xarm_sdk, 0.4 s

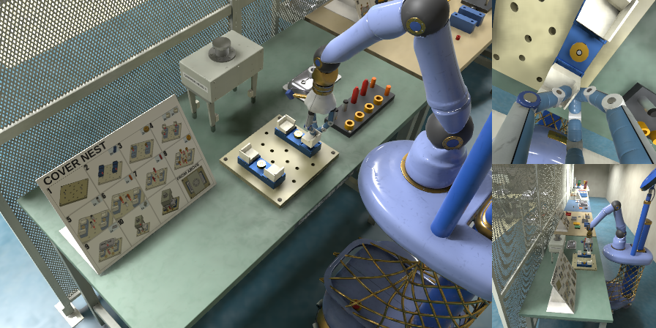R 396 84 91, -4 7 -100, 0 -100 -7, 1, tips 0 -12 146, 5 5 145, -5 5 146. Base. Camera -167 977 1146, 45 -47 -76, -72 -70 0
arm.set_servo_cartesian([396.1, 84.4, 90.8, -176.2, 2.4, 0.4])
arm.set_gripper_position(6)
arm.move_thumb(0.0, -11.7, 145.7)
arm.move_index(5.3, 4.6, 145.2)
arm.move_middle(-5.0, 4.6, 145.7)
base.move(0.0, 0.0, 0.0)

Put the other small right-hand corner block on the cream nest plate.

arm.set_servo_cartesian([396.8, 84.5, 78.2, -176.5, 4.3, 0.4])
arm.set_gripper_position(101)
arm.move_thumb(0.0, 8.0, 133.8)
arm.move_index(-17.1, -10.5, 125.8)
arm.move_middle(18.2, -10.5, 125.4)
base.move(-0.1, 0.1, 0.0)
